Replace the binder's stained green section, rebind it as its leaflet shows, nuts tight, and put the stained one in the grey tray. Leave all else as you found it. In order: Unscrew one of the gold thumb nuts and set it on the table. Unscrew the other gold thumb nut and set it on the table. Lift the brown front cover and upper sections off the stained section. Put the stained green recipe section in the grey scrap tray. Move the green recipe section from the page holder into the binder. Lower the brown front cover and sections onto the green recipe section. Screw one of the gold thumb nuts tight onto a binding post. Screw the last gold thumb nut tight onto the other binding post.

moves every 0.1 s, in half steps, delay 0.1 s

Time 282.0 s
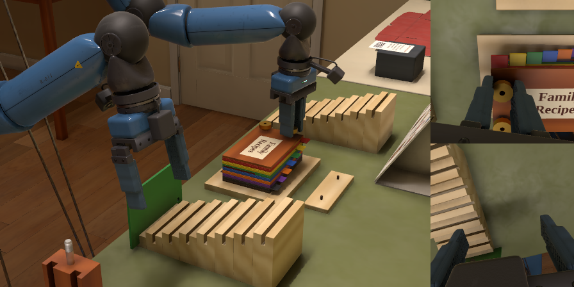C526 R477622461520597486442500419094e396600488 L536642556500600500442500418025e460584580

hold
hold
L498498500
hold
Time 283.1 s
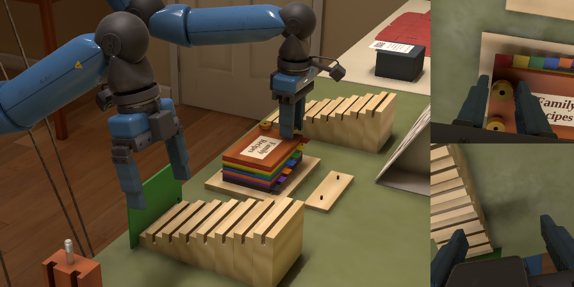C526 R477622461520597486442500419094e396600488 L536642556500600500439500421035e460585580

L500500500500618500500
L500498500500618500500
L498498500500616500500
L498500500500616500500
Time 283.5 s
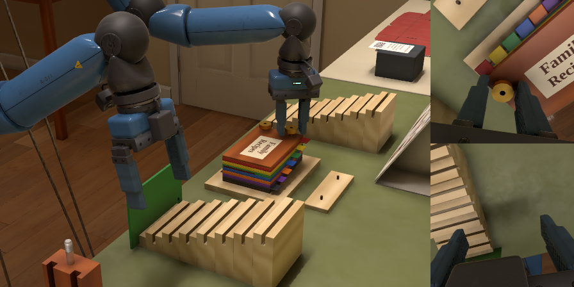C526 R477622461520597486442500419094e396600488 L536642556500600500400500499035e460584580

L500500500500618500500
L500500500500618500500
L500500498500616500500
L500500498500616500500
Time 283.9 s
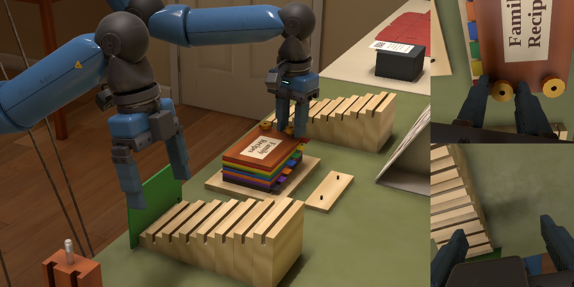C526 R477622461520597486442500419094e396600488 L536643556500600500437500577035e460585580

L500498500500616500500
L500498500500618500500
L500500500500616500500
L498500500500616500500
